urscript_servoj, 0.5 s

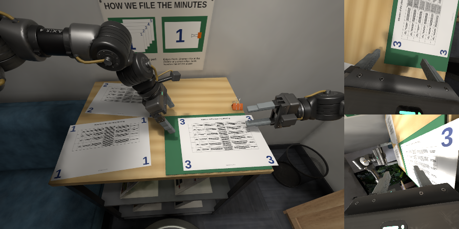R joints 80 71 -92 109 -23 45 -29, 471 -246 85, 1 96 -29, -1 -29 -96, 64. L joints 105 22 -101 111 -53 10 96, 485 19 60, 2 -45 -89, -100 -5 1, 110. Torso joints 623. Base. Head 2 48. Camera 130 2 467, 67 2 -74, 3 -100 0
servoj([1.3910, 1.2351, -1.5974, 1.8991, -0.3994, 0.7901, -0.5041]) # right
rq_move(108) # right
servoj([1.8350, 0.3866, -1.7609, 1.9354, -0.9278, 0.1709, 1.6796]) # left
rq_move(0) # left
set_torso([0.623])
set_base([0.000, 0.000, 0.0000])
set_head([0.0342, 0.8393])

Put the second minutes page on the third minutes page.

servoj([1.3962, 0.9492, -1.5549, 1.8544, -0.3912, 0.5397, -0.3791]) # right
servoj([1.8313, 0.5076, -1.8427, 1.6572, -0.9184, 0.4043, 1.2759]) # left
set_base([0.000, 0.000, -0.0001])
